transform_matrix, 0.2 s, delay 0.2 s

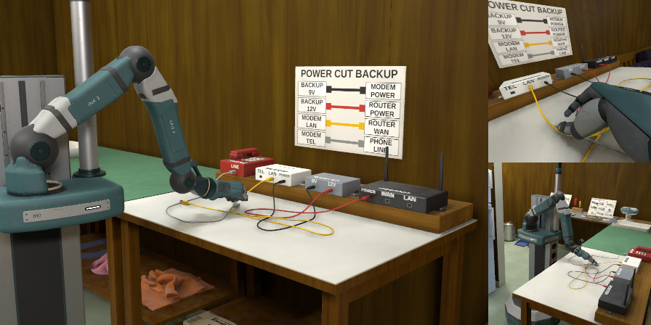R 22 620 34, -52 62 -58, 69 71 14, 6, tips 15 32 124, 16 62 126, 6 43 75. Base. Camera 1455 -328 453, -81 55 -17, 56 83 -1
matrix: -0.498 0.691 -0.524 0.022 0.329 0.709 0.623 0.620 0.802 0.138 -0.581 0.034; gripper: 0.006; thumb: 0.015 0.032 0.124; index: 0.016 0.062 0.126; middle: 0.006 0.043 0.075
base: 0.000 0.000 0.000

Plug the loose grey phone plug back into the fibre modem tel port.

matrix: -0.498 0.691 -0.524 0.021 0.330 0.709 0.623 0.620 0.802 0.137 -0.581 0.032; gripper: 0.007; thumb: 0.015 0.031 0.125; index: 0.016 0.063 0.126
